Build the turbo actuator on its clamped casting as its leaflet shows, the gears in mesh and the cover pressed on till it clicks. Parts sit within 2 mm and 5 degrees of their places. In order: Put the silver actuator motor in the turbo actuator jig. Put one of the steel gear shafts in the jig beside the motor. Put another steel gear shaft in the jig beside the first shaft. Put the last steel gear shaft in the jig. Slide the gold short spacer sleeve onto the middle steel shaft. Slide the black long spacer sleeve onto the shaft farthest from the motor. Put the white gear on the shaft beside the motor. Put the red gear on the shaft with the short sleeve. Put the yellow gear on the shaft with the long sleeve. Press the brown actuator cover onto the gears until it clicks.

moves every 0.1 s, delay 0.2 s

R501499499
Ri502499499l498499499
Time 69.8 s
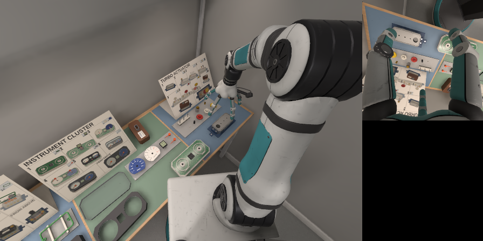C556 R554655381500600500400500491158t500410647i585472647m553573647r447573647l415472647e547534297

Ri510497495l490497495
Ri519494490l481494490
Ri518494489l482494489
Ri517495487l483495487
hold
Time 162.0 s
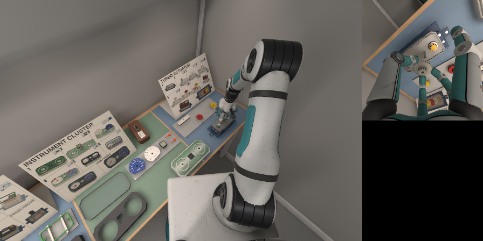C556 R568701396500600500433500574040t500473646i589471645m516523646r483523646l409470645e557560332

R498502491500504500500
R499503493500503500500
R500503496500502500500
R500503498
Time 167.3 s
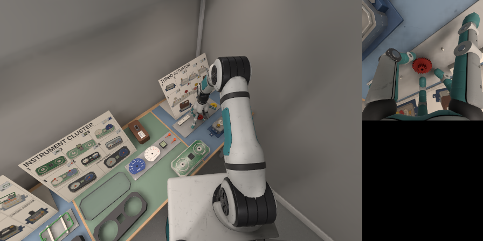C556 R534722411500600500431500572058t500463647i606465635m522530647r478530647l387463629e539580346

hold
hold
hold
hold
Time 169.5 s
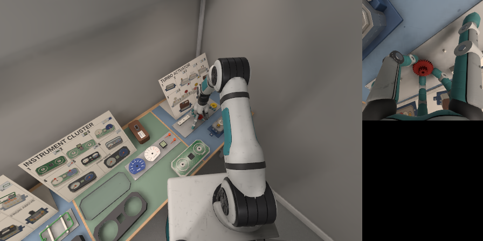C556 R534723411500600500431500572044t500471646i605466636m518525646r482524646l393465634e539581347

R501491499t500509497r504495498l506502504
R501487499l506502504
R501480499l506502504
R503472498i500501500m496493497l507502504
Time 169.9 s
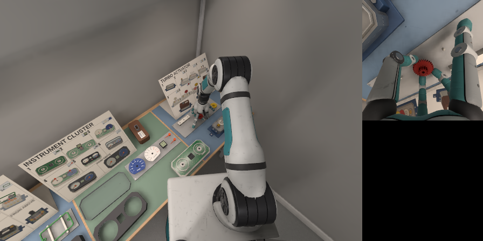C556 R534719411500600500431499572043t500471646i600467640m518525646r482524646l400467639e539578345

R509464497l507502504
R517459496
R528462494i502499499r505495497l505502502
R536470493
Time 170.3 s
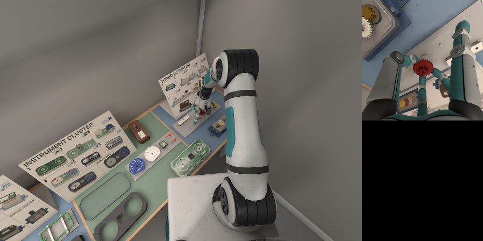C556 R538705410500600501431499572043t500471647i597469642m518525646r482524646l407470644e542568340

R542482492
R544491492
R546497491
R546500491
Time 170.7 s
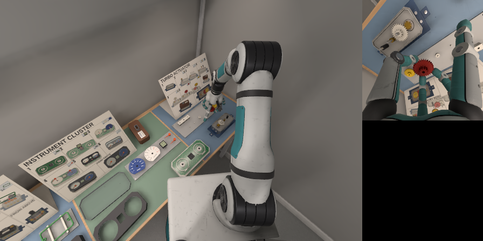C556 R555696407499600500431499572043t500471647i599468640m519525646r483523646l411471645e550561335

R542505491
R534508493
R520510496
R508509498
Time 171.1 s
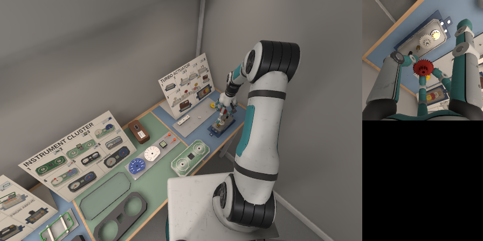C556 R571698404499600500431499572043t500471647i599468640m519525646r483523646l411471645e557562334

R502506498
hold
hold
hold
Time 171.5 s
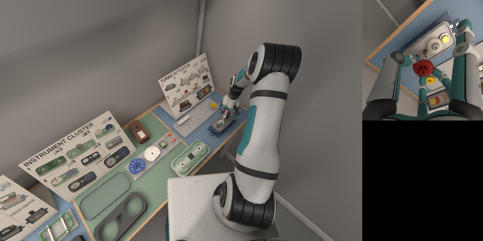C556 R574701403499600500431499572043t500471647i599468640m519525646r483523646l411471645e560564335

hold
hold
hold
R499499499
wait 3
R500500497499499500500
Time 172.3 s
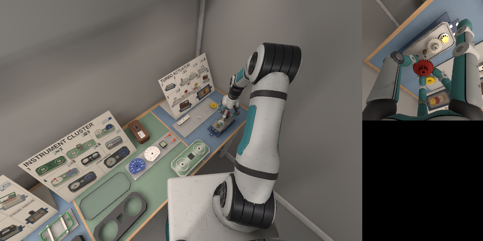C556 R574701403500600500431500572043t500471647i599468640m519525646r483523646l411471645e560564335

R500502494499498500500
R499504491499497500500m495493497r504496498
R499504490499497500500
R499505492499497500500
R499506494
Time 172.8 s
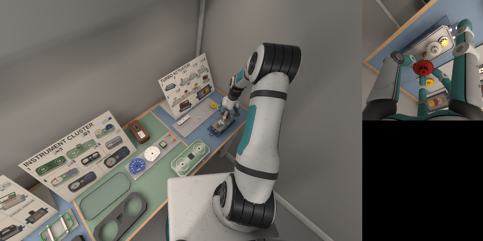C556 R574703401500600499429501570043t500471647i599468640m519525646r483524646l411471645e560564335

R499505496
R500504498
R501503499
R501503499
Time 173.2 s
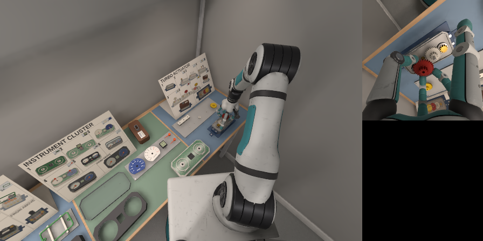C556 R573705399500600498427501569043t500471647i599468640m519525646r483524646l411471645e560565336

R500503499
R500503499
hold
hold
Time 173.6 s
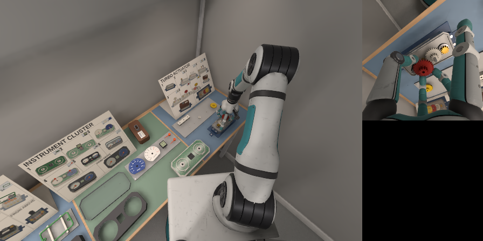C556 R573707399500600498427501569043t500471647i599468640m519525646r483524646l411471645e560566336

hold
R500503499
R500507499
R500508499
R500506499
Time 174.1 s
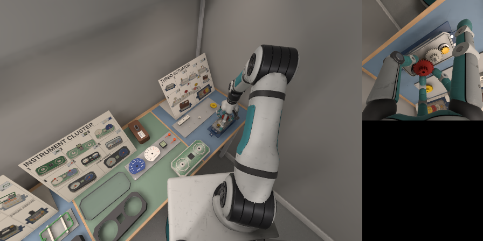C556 R573708399500600498427501569043t500471647i599468640m519525646r483524646l411471645e560566337

R500506499
R500505499t500506497m496494498r502497499
R500503499t500502499m499498499r501499499
Rt500499500m500501500r500501500
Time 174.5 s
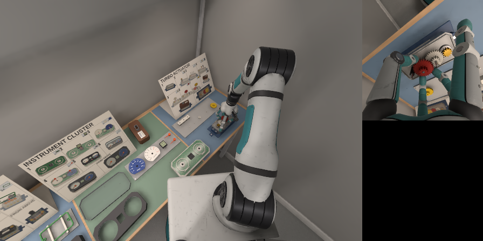C556 R573711399500600498427501569043t500471647i599468640m519525646r483524646l411471645e560568339

hold
Rt500499500m500501500r500501500
Rt500499500m501501500r499501500
Rt500497500i501500499m502502500r498503500l498499499
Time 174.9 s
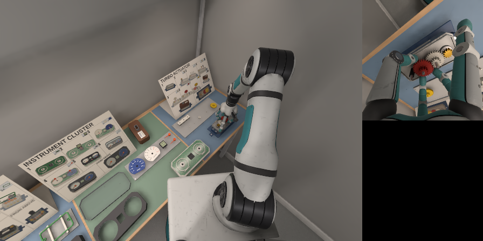C556 R573712399500600498427501569047t500470647i599468640m519526646r482525646l411471645e560569339

Rt500497500m502502500
Rt500497500i505498496l490497495
Ri509497493r499501500l485495491
Ri510497492m499500500l485495490
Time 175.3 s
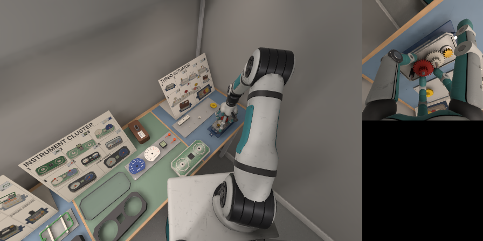C556 R573712399500600498427501569053t500466647i601468639m521528646r481528646l408470643e560569339

Ri508497493l487496491
hold
Ri503499497l495498496
Rl498499498
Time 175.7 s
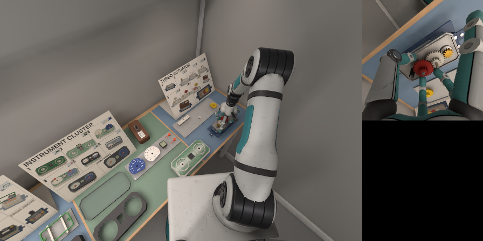C556 R573712399500600498427501569053t500465647i610464631m520528646r480528646l391465633e560569339

R500498499
R500495499l499500499
R501490499
R501482499
R500475501t500498500m501501500r499501500l498499498
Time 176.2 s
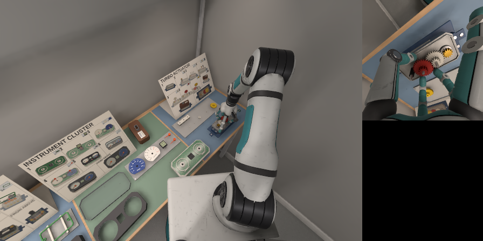C556 R573711399500600498427501569053t500465647i612464629m520528646r480528646l389464631e560568338

R496475510t500496500m502503500r497503500
R492479521
R488487536500501500500m502502500l499500499
R485494547
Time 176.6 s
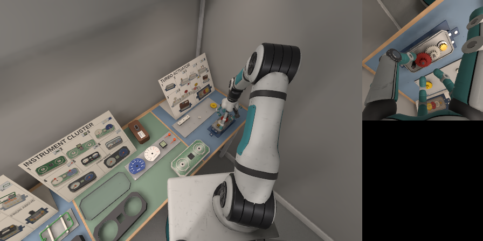C556 R572702402500600498427501569058t500463647i612464629m521530646r479530646l388463630e558564336

R484500551501502500500
R483506551
R485519545501502500500l498499498
R488531537
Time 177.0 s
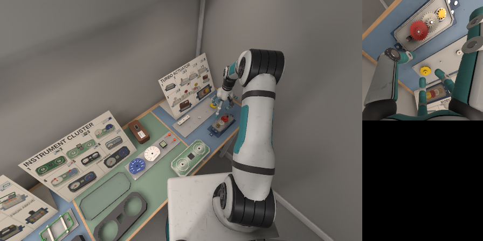C556 R567699420500600498429501570061t500462647i612464629m523531647r477531646l389464631e556573342

R493541523502501500500
R497543510502501500500l499500499
R499532502502501500500
R500518499
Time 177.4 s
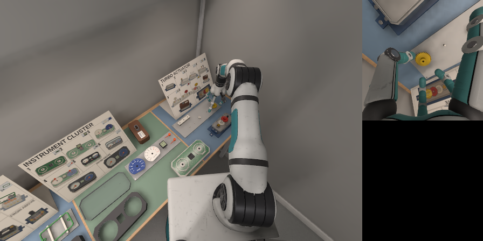C556 R561715436500600499430501572061t500462647i612464629m523531647r477531646l387463629e553598352

R501508499
R501505499
hold
hold
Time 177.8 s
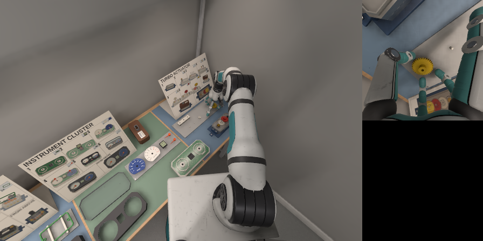C556 R561722437500600500431500572061t500462647i612464629m523531647r477531646l389464631e553602353

hold
R500499498
Rt500502500m499499500r501499500
Rt500506500m497496500r503497500
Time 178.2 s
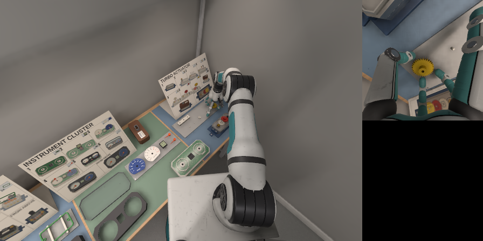C556 R561723437500600500431500572061t500462647i612464629m523531647r477531646l389464631e553602353

hold
Rt500506500m497496500r502497500
Rt500504500m497496500r502496500
Rt500501500m497496500r502496500
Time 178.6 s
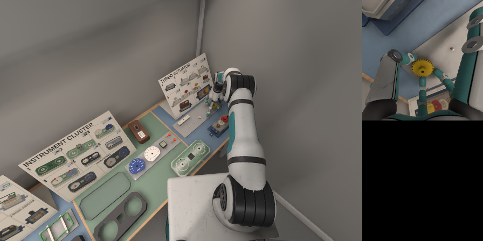C556 R561723437500600500431500572052t500468647i612464629m520527647r480528646l389464631e553602353

Rm500499500r502497500
Rt500505498i499500501m499498499r501499499l499500499
Rt500509497i496501504m497496498r502498499l501500501
Rt500511496i494502505m495494497r503496498l505501504
Ri494502505r503495498l507502506
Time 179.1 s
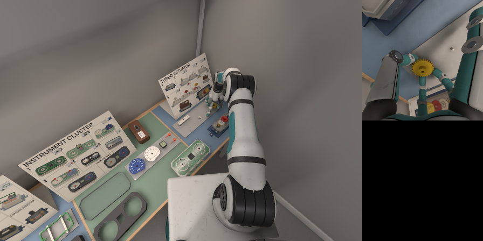C556 R561723437500600500431500572047t500469647i612464630m519526647r481526646l390464631e553602353

R500497499i494502505m496493497r504494498l507502505
R500494499i494502505l506502505
R500490499i494502504l505502504
R500487499i494502504l506502504
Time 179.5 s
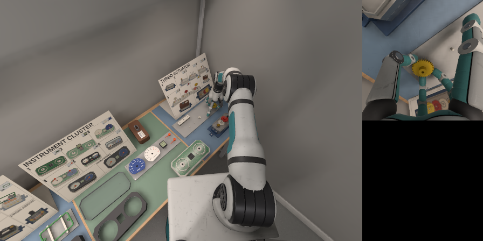C556 R561722436500600500431500572046t500470647i605466636m518526646r481526646l397466637e553601353

R501480498i494502504l502501501
R502473497i493502504
R505464494m496493497l502501501
R508458488l505501503
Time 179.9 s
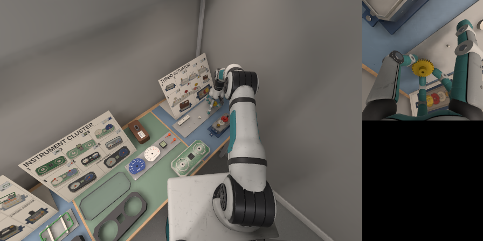C556 R561714436500600500431500572046t500470647i596469642m518526646r481525646l401468640e553594351

R514460480i496501502l505502503
R518469473
R520482472
R518492474i498501501l502501501
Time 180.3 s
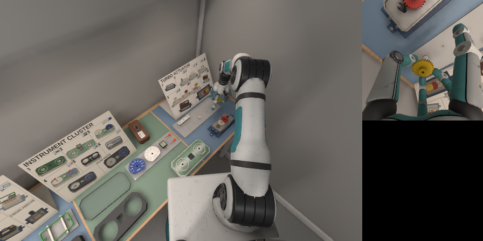C556 R567698429500600501431500572046t500470647i591470644m518526646r481525646l406470643e556578345

R519498473
R521500471
R521504470l502500501
R518508473
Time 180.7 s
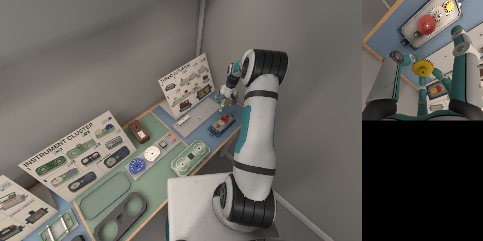C556 R574697419500600500431500572046t500470647i590471645m518526646r481525646l407470644e558571340

R512510484
R505510493
R501506498
hold
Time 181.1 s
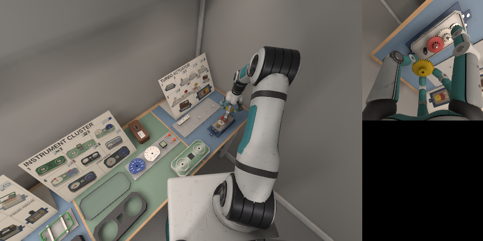C556 R580701410500600500431500572046t500470647i590471645m518526646r481525646l409470645e562568338

hold
hold
R499500495500501500500
R498501492500502500500
R498503490500502500500
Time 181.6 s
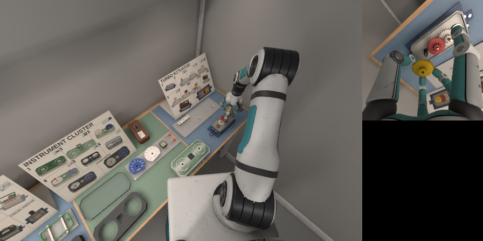C556 R580701410500600500431500572046t500470647i590471645m518526646r481525646l409470645e562568338

R498504489500502500500
R498505490500502499500
R499505492500502499500
R499505496
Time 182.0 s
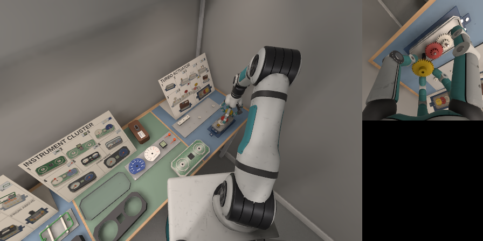C556 R579703406500600500433500574046t500470647i590471645m518526646r481525646l409470645e562567337

R500504498
R500503499
R500503499
R500503499
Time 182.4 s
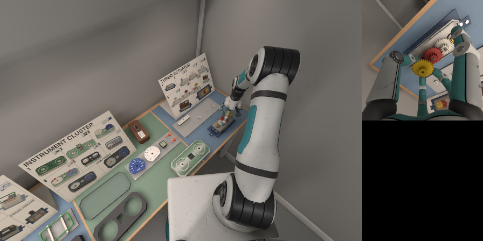C556 R579705404501600500434501575046t500470647i590471645m518526646r481525646l409470645e562568337

R500503499
hold
hold
hold
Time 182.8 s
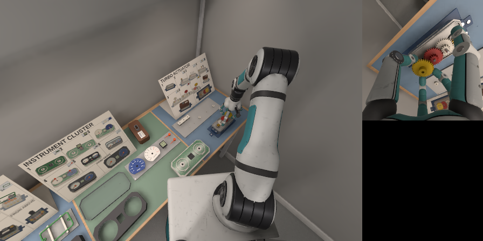C556 R579707404501600500434501575046t500470647i590471645m518526646r481525646l409470645e562569338

R501502499
R501504499
R500505499
R500505499t500507498m497494498r504496498
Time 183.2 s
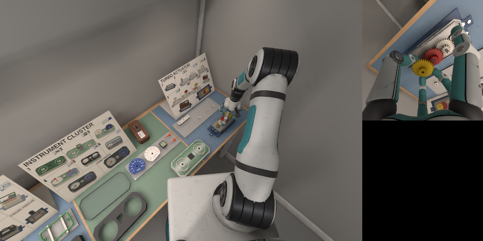C556 R579708404501600500434501575046t500470647i590471645m518526646r481525646l409470645e562569338

R500503499t500502499m499498499r501499499
Rt500499500m500501500r499500500
Rm500501500r499500500
Rm500501500r499501500
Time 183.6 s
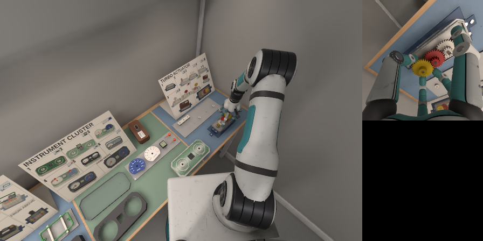C556 R579710404501600500434501575048t500469647i590471645m519526646r481526646l409470645e563570339

Rt500499500m501501500
Rt500497500m502502500r498503500
Rt500496500m502503500r498503500
Rt500496500i509497495m502502500l492497495
Ri513496492r500501500l487496492
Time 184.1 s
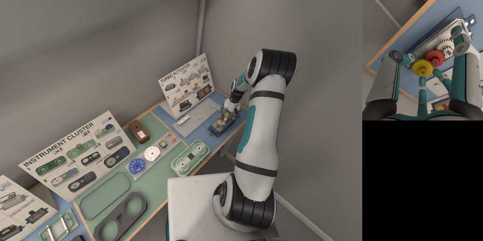C556 R579710404501600500434501575052t500467647i590471645m520528647r480527646l409470645e563570339

Ri517494488l484495489
Ri513496491l488496491
Ri509497493l491497492
Ri506498495l494498495
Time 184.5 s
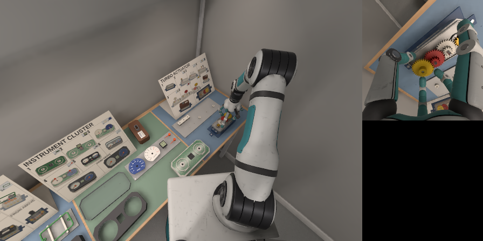C556 R579710404501600500434501575058t500463647i604466636m522530647r479530646l395466636e563570339

hold
hold
R500496499
R500492499
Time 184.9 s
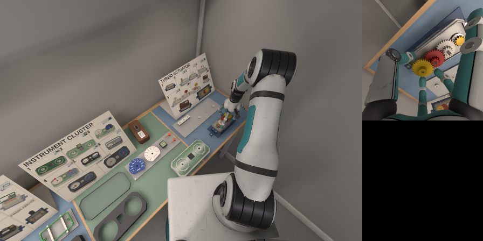C556 R579710404501600500434501575058t500463647i612464630m522530647r479530646l387463629e563570339

R500485499
R499480499t500499499m501501500r499501500
R490478498501502500500t500495499m503504500r497504500
R478481495500505500500t500492500m505506500r495507500
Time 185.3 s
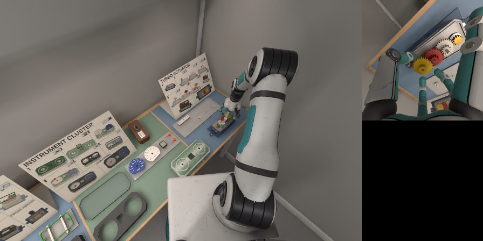C556 R579707404501600500434501575058t500463647i612464630m522530647r479530646l388463630e562568338

R463487493500510500500t500490500m506508500r494508500
R452493492500514500500t500490500m506509500r493509500
R446496491500516501500t500489500m507509500r493509500
R446498491500517501500t500489500m507510500r493509500
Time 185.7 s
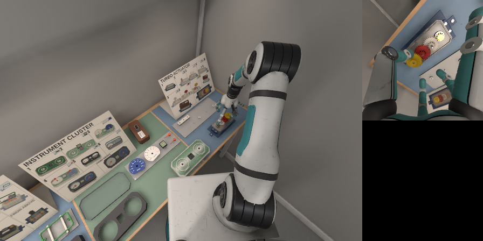C556 R567699402501600500443501582076t500453647i612463630m527537647r473537646l388463630e554561334

R448499491500518501500t500492500r495507500l500500499
R450499491500518501500
R451499491500518500500l499500499
R452499492500519500500
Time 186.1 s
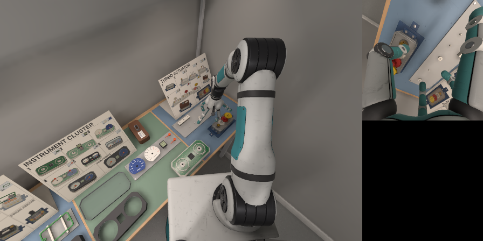C556 R547698399501600500463500593099t500442647i612463630m534546647r467546647l388463630e546559332

R453499492500519501500
R454499492500518501500
R455499492500518501500
R455499492500519501500
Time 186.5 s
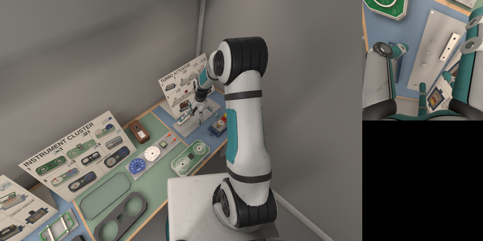C556 R523698396501600500493500600102t500441647i612463630m535548647r465548646l387463629e533558331

R455499492500519501500
R455499492500518501500
R455499492500518501500
R454499492500519501500
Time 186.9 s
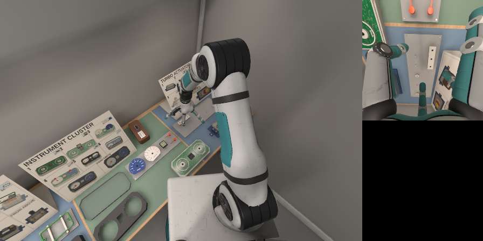C556 R503698393501600500521500598102t500441647i612463630m535548647r465548646l387463629e523559329

R453499492500519500500
R452498492501518500500
R451499491501518501500
R449499491500518501500
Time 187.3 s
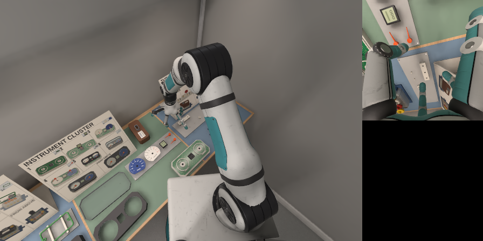C556 R482698390501600500548500588102t500441647i612463630m535548647r465548646l387463629e513562327

R448499491500517501500
R448500491500516501500
R451503491500515501500
R457506492500512501500
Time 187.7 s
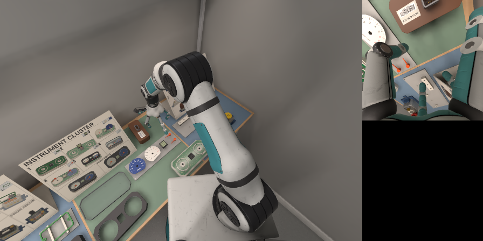C556 R459698386500600500569500572102t500441647i612463630m535548647r465548646l387463629e502567325

R472509494500506501500
R487509497
R496506499
R500501499
